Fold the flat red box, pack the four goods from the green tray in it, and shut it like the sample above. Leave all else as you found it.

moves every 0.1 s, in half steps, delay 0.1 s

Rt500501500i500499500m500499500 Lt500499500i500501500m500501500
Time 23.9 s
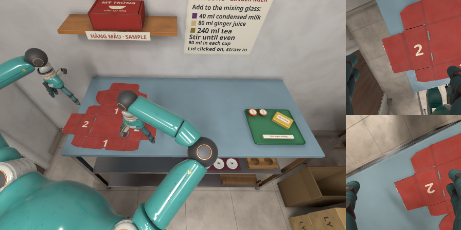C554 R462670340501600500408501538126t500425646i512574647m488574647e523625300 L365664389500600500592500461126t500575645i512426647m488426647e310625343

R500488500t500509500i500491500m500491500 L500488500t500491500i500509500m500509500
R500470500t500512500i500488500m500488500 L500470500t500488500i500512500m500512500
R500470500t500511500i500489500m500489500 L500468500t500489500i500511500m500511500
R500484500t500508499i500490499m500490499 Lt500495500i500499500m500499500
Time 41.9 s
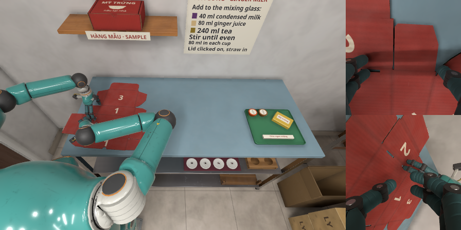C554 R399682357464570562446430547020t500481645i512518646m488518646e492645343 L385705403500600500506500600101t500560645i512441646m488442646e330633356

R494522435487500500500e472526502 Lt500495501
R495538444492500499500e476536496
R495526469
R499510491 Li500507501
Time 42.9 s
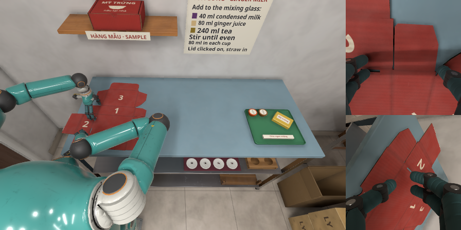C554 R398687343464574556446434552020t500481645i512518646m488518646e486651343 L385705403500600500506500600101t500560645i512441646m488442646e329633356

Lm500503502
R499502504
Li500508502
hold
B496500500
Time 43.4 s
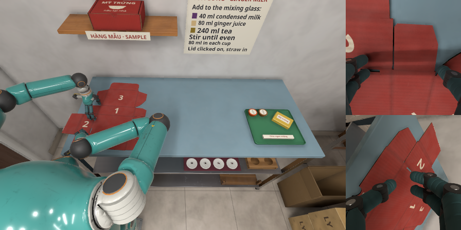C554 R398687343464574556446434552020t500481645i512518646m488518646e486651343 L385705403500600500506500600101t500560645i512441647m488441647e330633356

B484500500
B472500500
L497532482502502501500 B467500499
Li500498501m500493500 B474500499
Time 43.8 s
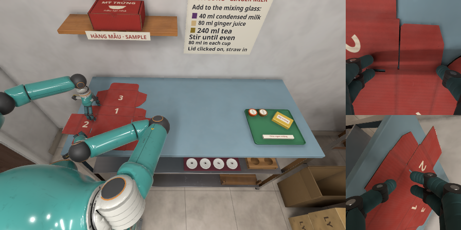C554 R397687338464575556446434553020t500481645i512518646m488518646e485651336 L385705398500600498507502600089t500557646i512450647m488451648e330633350

Lt500498500i500495500m500490499
Lt500499500i500494500m500488499
Lt500501500i500492500m500487499
L495530496i500495500m500489499
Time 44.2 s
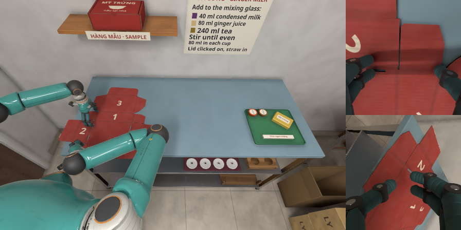C554 R397687330464574556446434552020t500481645i512518646m488518646e485651329 L385705390501600498508502600090t500554646i512446647m488447647e329633343

R501500498 Lt500507499i500497500m500491499
Lt500508499m500493499
Lt500509499i500495501m500502500
Lt500509499i500494501m500505500
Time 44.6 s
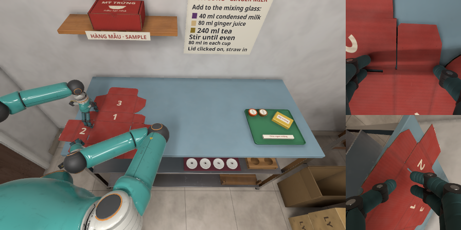C554 R397687331464574556446434552020t500481645i512518646m488518646e485651330 L385705390500600499508501600096t500554646i512444646m488436646e329633343

Lt500509499
Lt500509499i500493501
R501508503496500501500 L499502502500500500500t500509499
R509528499483498501500 Lt500510499i500491501
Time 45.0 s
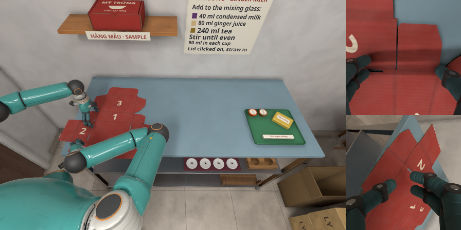C554 R397687331464574556446434552020t500481645i512518646m488518646e485651330 L385705390500600498508502600096t500556646i512445646m488441646e329633343

R512544495476498503500 Li500498500
R509554492482498503500 Li500503500
R503558490 Lt500501500
R501558492500500500500 Lt500499500
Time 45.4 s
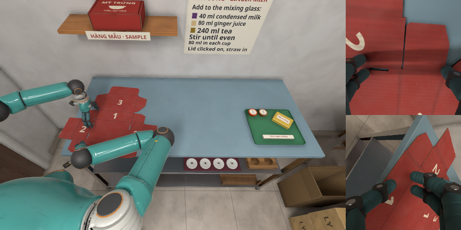C554 R399695329462581546446441560020t500481645i512518646m488518646e491655327 L385705390500600499508501600108t500565645i512438647m488441646e329633343

R501554496504500499500e501528485 Lt500495501i500501500m500503501
R501536503504500499500 Lt500487502i500505501m500508502
R500520506 Lt500481502i500510501m500512501
R501510511 Lt500481501i500512501m500512501
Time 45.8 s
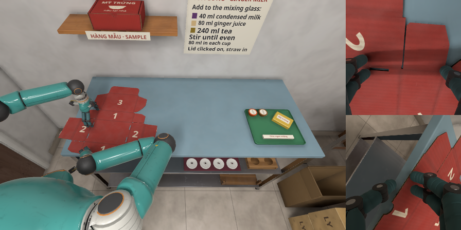C554 R399706329463580547446440559020t500481645i512518646m488518646e492661324 L385705390500600499508501600103t500562645i512440647m488443647e329633343

R502502513500500500500 Lt500487501i500507501
R501492511504500499500 Lt500496500i500501500m500501500
R499484508509500499500 L501506498t500502500i500497500m500497500
R500482506511500499500t500501500 Lt500505500i500495500m500494500
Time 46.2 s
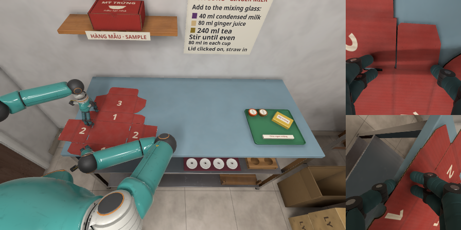C554 R399706331463579548446439558021t500480645i512518646m488518646e493660323 L384705390500600499508501600082t500550647i512448648m488453648e329633343

R501478509510500501500 Lt500505499i500497499m500492499
R501472511508500501500 Lt500505499m500493499
R501468517507500498500t500503499 Lt500504499i500498499m500498499
R500466521 Lt500505499i500493499m500493499
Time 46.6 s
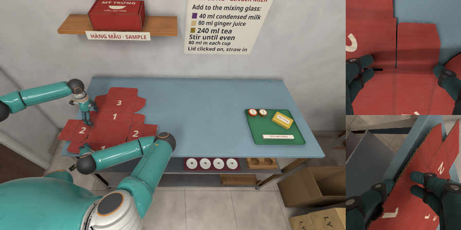C554 R399701333463576554446435553022t500478646i512518646m488518646e492659324 L385704390500600498508502600090t500554646i512448647m488447647e330633344

R502466528t500504499e505466512 Li500492499m500492499
R503462537502500501500e508460513 Li500490500m500491500
R502460545506500500500t500505499e510462509 Li500491500m500490500
R501464549511500499500e508470507 Li500492499
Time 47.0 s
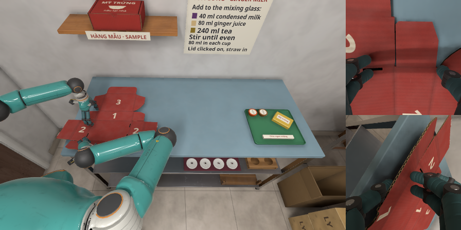C554 R400694338463575555445434552022t500478646i512518646m488518646e493652327 L385703391501600498508502600096t500559645i512445647m488446646e330632344

R503470556515500499500t500506498e509476505 Li500492499m500489499
R504488560513500500500t500508498e512486502 Li500492499m500488499
R503500562510500501500t500510498e511490499 Lm500486499
R502504553t500512497e509494499 Lm500485499
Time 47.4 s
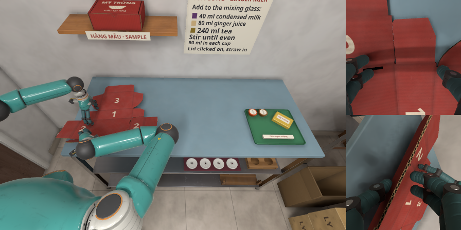C554 R400689348463571560445431547026t500475647i512518646m488518646e495648328 L385702391501600497507503600098t500559645i512441647m488447647e330632344

R500504546t500513497e505498497 Lm500485499
R497506541t500514496 Li500501500m500482498
R496506539t500516496 Li500504500m500479497
R497510537t500517496 Li500505500m500477496
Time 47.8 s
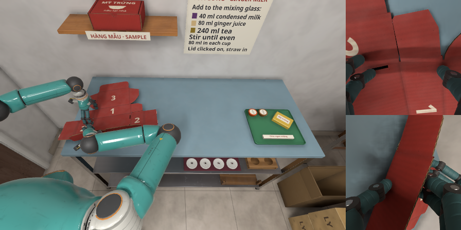C554 R401691354464570561445431546026t500474647i512518646m488518646e497647327 L384702391501600497507503600099t500559645i512436646m488450647e330632344

R496502526t500518495 Lm500475496
R492472498504500501500t500519495 Lm500476496
R490446472
R492446453500500500500t500515495
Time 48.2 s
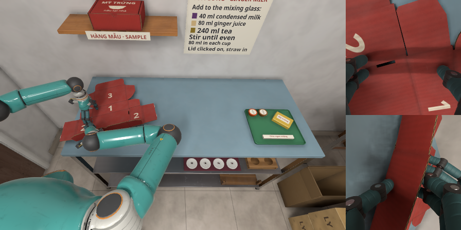C554 R401691357464570562445430546020t500480646i512518646m488518646e497647327 L385703391501600497508503600104t500559645i512441646m488435645e330633344

R493458443496500501500t500508496e484480512 Li500500501m500508502
R494480433491500501500t500498500e480492508 Lm500515503
R494504429487500500500t500489503e479510506 Lm500516503
R495526431487500500500t500488504e477528501
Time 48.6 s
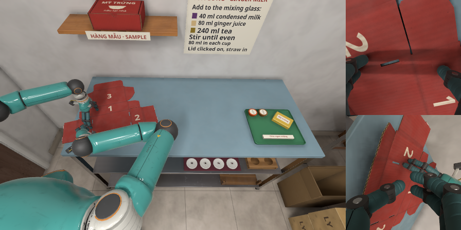C554 R400682344463571560445431548007t500493641i512518646m488518646e493644329 L385705390500600499508501600106t500560645i512441647m488432645e329633343

R495532444491500501500t500491503e482532496
R497520472 Lt500499501
R499508491
hold
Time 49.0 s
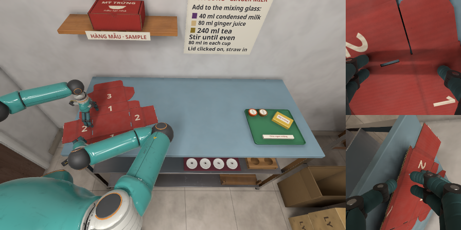C554 R399686333463574555446434552019t500482645i512518646m488518646e489649329 L385705390500600499508501600101t500560645i512442647m488441646e329633343

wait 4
R500500500
hold
hold
L494490506498492499500
L485478514500482500500
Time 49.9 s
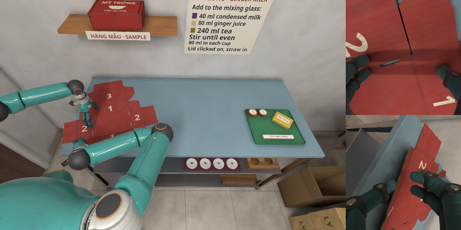C554 R399687333463575555446434552020t500481645i512518646m488518646e489649329 L385705390500600500508500600101t500559646i512442647m488441646e329633343

L479480520500472500500
L477496520500466500500
L476504522500464500500
L476504522500466500500
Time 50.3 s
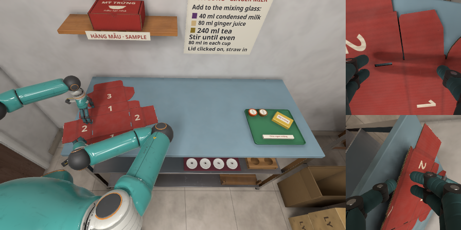C554 R399687333463574555446434552020t500481645i512518646m488518646e489649329 L380702394500600500488500599101t500559646i512442647m488441646e328632343

L486512512500480500500
L494520504
L500524500
L503522499
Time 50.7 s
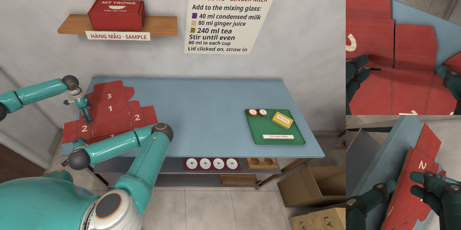C554 R399687333463575555446434552020t500481645i512518646m488518646e489649329 L377704397500600500472500596101t500559646i512442647m488441646e327633343

L506520494499508502500t500501500
L512520489497516501500
L515520486498522499500
L516518484500522500500t500498500i500498500
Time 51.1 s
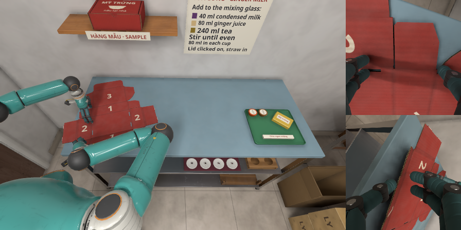C554 R399687332463575555446434552020t500481645i512518646m488518646e489649329 L378705396500600500477500597102t500561645i512443646m488441646e329634343

L514518482500522500500t500497500i500496500
L516518482501522498500t500496500i500494500e498502499
L516518482501522498500i500491500
L514518483502522501500i500491500
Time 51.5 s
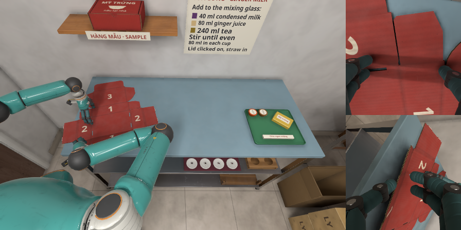C554 R399687332463575555446434552020t500481645i512518646m488518646e489649329 L381705394500600499493501600100t500561645i512446646m488441646e329633343

L514518483500522500500i500492500
L512518483500520500500i500490500
L509518486t500498501
Lt500497501i500490500
